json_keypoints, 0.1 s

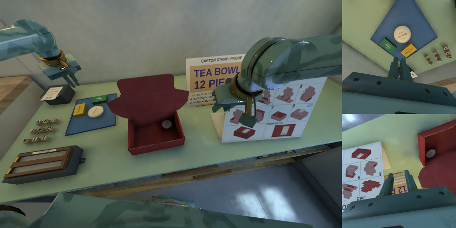R 432 -140 238, 32 6 -95, -21 98 -1, 30. L 542 495 213, 16 20 -97, -79 61 0, 8. Base. Head 6 52. Camera 152 8 540, 62 6 -78, 10 -100 0
{"right": {"points": [393.7, -146.3, 352.0, 436.9, -164.2, 238.7, 426.5, -114.9, 238.1]}, "left": {"points": [522.5, 470.2, 329.3, 530.8, 503.1, 213.4, 552.9, 486.0, 213.5]}, "base": [0.0, 0.0, 0.000], "head": [0.100, 0.901]}

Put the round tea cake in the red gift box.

{"right": {"points": [393.6, -146.2, 352.0, 436.8, -164.1, 238.7, 426.4, -114.9, 238.1]}, "left": {"points": [522.2, 470.8, 296.3, 519.9, 509.1, 179.8, 560.9, 479.2, 180.2]}, "base": [0.1, 0.1, 0.000], "head": [0.098, 0.901]}
